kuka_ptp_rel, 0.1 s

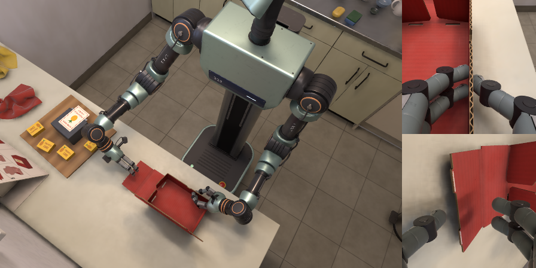R joints 16 21 75 61 -93 -92, 500 -245 52, 2 64 -77, 3 77 64, 49, tips 0 -33 145, 12 33 147, -12 33 147. L joints 2 1 89 53 -91 -3, 432 56 47, 0 -79 -61, -100 3 -5, 0, tips 0 8 144, 12 -6 146, -12 -5 146. Torso joints 783. Base. Camera 715 147 1244, -40 -17 -90, -53 84 8

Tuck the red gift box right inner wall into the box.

R: PTP_REL {A1 0.47, A2 -0.35, A3 -1.29, A4 -0.35, A5 0.19, A6 -0.98}
R: GRIP(39.2)
R: SET_thumb({thumb_x 0.0, thumb_y 13.0, thumb_z -1.9})
R: SET_index({index_x 0.0, index_y -11.9, index_z -0.9})
R: SET_middle({middle_x 0.0, middle_y -10.8, middle_z -1.9})
